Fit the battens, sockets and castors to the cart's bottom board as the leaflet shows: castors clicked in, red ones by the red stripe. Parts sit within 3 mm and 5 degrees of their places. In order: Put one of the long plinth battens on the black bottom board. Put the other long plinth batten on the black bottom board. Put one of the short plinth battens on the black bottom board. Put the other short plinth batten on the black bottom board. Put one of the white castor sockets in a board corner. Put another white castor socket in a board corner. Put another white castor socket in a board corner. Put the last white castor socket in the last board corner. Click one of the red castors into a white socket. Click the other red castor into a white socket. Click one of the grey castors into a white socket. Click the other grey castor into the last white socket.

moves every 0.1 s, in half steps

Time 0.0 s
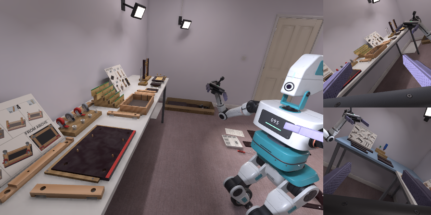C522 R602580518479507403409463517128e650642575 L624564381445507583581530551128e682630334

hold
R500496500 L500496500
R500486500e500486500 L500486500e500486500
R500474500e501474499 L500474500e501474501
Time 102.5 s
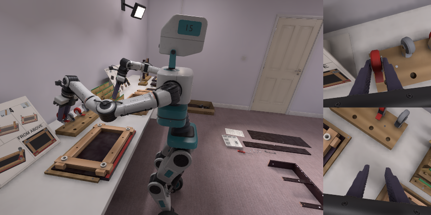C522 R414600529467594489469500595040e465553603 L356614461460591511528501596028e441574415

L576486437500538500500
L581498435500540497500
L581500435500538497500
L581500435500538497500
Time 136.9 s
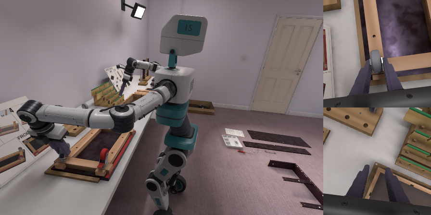C522 R422600549466594495486500599040e485553614 L395622396504593535599501486028e467564376

L499522501
L499528501
L499532501
L500536500
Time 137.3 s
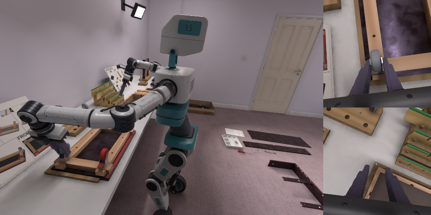C522 R422600549466594495486500599040e485553614 L395622396504593536599501487028e467564376

L499538501
hold
hold
L499516501
L499498501
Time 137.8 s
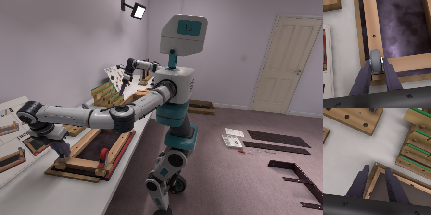C522 R422601549466594495486500599040e485553614 L395622396504593536599501487028e467564377

L499492501
hold
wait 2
L500498500500500500500
hold
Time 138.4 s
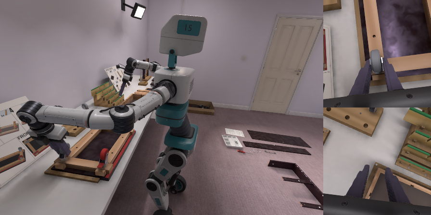C522 R421600549466594495486500599040e485553614 L395622396504593536599500487028e467564376

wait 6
L500500500500500500518
hold
hold
hold
hold
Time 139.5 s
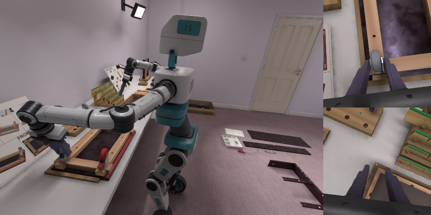C522 R421600549466594495486500599040e485553614 L395622396504593536599501487046e467564376

hold
hold
L500492500
L500476500
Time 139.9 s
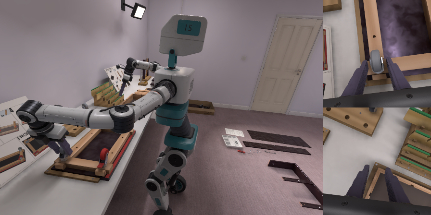C522 R421600549466594495486500599040e485553614 L395621396504593536599500487046e467563376

L500462500
L500452500
L500448500
L500448500
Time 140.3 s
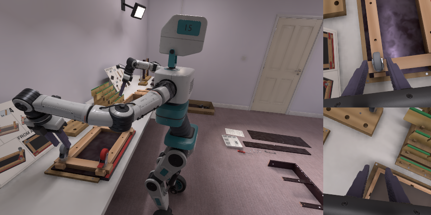C522 R421600549466594495486500599040e485553614 L395610396504593536599501487046e466563377

L493456525500494500500
L481470566501484501500
L474484593501476501500
L470496605504470502500
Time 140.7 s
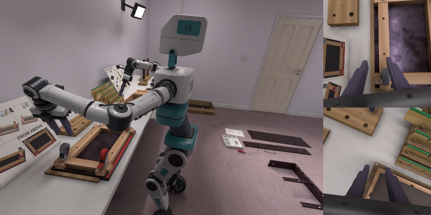C522 R421600549466594495486500599040e485553614 L391604409499593536600501498046e464563378

L470504607504470502500
L470506607504470502500
L470504607504470502500
L470504607505470503500
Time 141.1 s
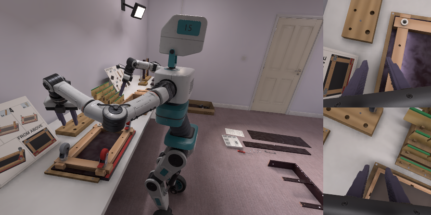C522 R421600549466594495486500599040e485553614 L384605436488592537597503524046e459566381

L470504607505468503500
L470506607504468502503
L469506606504470502500
L469504606505470503500e454512547
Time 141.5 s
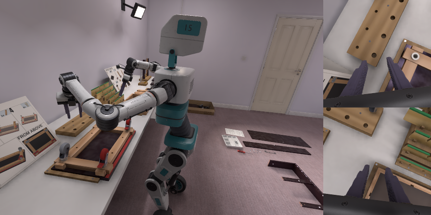C522 R421600549466594495486500599040e485553614 L377606460478591536589503546049e449570390

L469504606505470503500
L470504605505470503500
L470506605504470502500
L470504605504468502500
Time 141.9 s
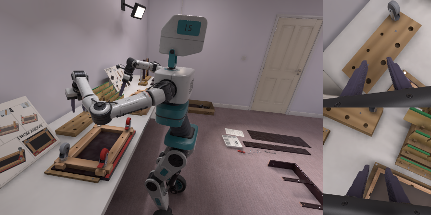C522 R421600549466594495486500599040e485553614 L371608484469589533575502566049e438572404

L470504605504468502500
L470504605504470504500
L470504605504470504500
L470506605504470502500
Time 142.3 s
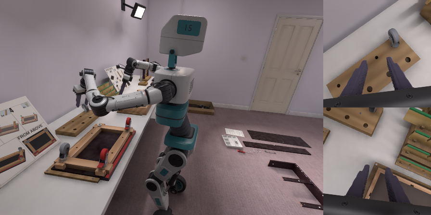C522 R421600549466594495486500599040e485553614 L365609507460588527558501582049e429573425

L470504602504470502500
L472504600504470504500
L476504584504474504500
L483504559503482503500
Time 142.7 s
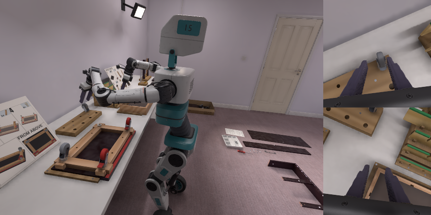C522 R421600549466594495486500599040e485553614 L359609528454587520540500592049e426571449

L490502531501490501500
hold
hold
L499500499
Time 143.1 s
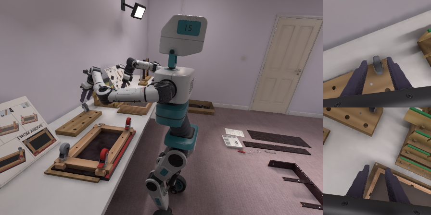C522 R421600549466594495486500599040e485553614 L358610530453586519537500593049e427570455

hold
hold
L500508500500498500500
L499522499500496500500
L497538500500494500500
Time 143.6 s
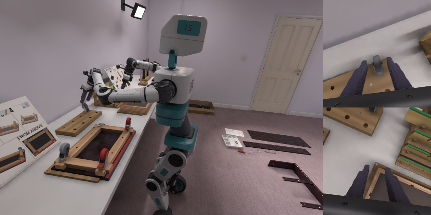C522 R421600549466594495486500599040e485553614 L358612530453586518536500593049e427571455

L499550501500492500500
L500554500500494500500
L500552500
L500542500
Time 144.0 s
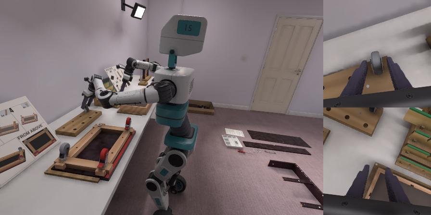C522 R421600549466594495486500599040e485553614 L358624530452586516532500595049e428576455

L500528500
L500514500
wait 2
L500500500500500500460
L500500500500500500460
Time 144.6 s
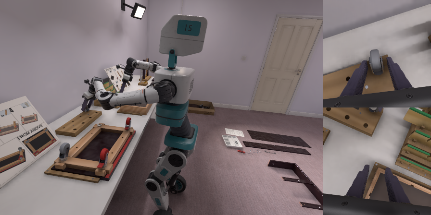C522 R421600549466594495486500599040e485553614 L358627530452586516532500595049e428578455

L500500500500500500460
hold
L500500500500500500460
L500500500500500500472
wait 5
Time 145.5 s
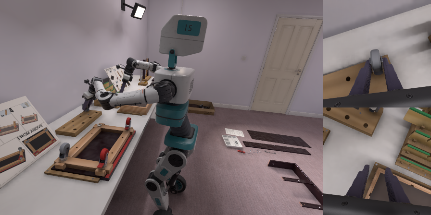C522 R421600549466594495486500599040e485553614 L358627530452586516532500595028e428578455

L500492500
L500480500
L500464500
L503458497500502500500
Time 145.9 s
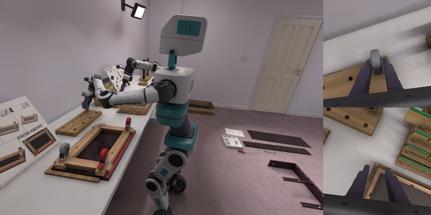C522 R421600549466594495486500599040e485553614 L358623530452586516532500595028e428576455

L517460482500514500500
L532468463500526500500
L539480454501534499500
L544492453500538497500
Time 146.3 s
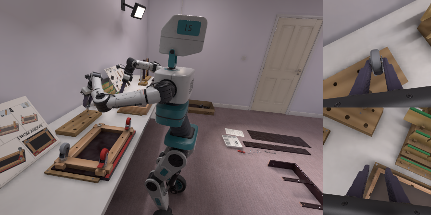C522 R421600549466594495486500599040e485553614 L364616523456586524548500588028e427575442

L545496451499538499500
L545496451500538500500
L547496450500538500500
L547498450499538499500
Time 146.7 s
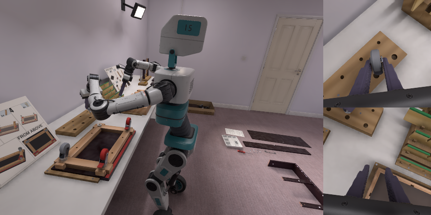C522 R421600549466594495486500599040e485553614 L374615512464586536571500570028e431577424

L546498453499538499500
L547498450501538499500
L545496449501538499500
L547496450499538499500
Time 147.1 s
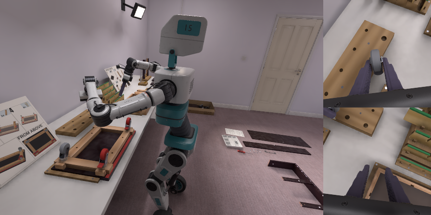C522 R421600549466594495486500599040e485553614 L385614500478586546590500544028e437577409

L547496450499538499500
L547496450500536500500
L547496447500536500500
L547496447499538499500
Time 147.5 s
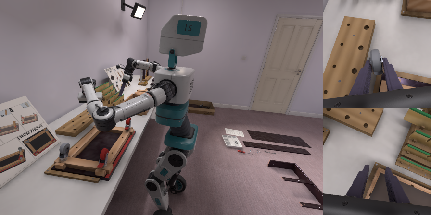C522 R421600549466594495486500599040e485553614 L395614488491586550599500517028e444576398

L547496447499538499500
L545496449500536500500
L541498455500532500500
L532500463499526499500
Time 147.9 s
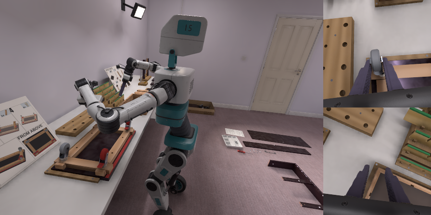C522 R421600549466594495486500599040e485553614 L405613478504586550600500491028e450574390

L517506480499516499500
L505512493
L500510500
hold
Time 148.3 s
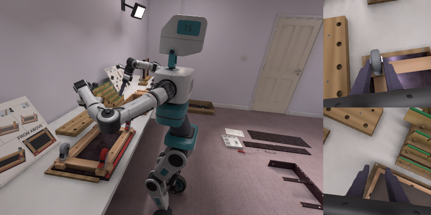C522 R421600549466594495486500599040e485553614 L406615476507587549599500486028e451574389

hold
hold
L500502500501498501500
L499504501504498502500
L500508500
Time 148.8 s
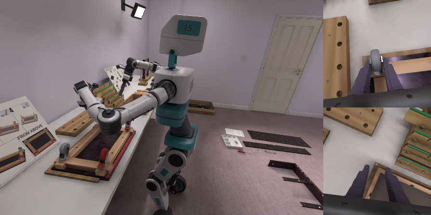C522 R421600549466594495486500599040e485553614 L406615476506586551599501487028e452574388

L500510500
L500510500
L500510500
L500510500
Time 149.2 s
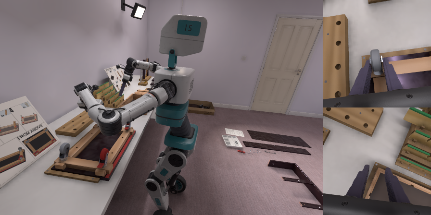C522 R421600549466594495486500599040e485553614 L406618476506586551599501487028e453574388

L500510500
L500512500
L500512500
L500510500
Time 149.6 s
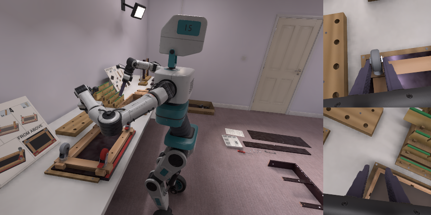C522 R421600549466594495486500599040e485553614 L406621476506586551599501487028e453575388

L500510500
L500510500
L500510500
L500516500
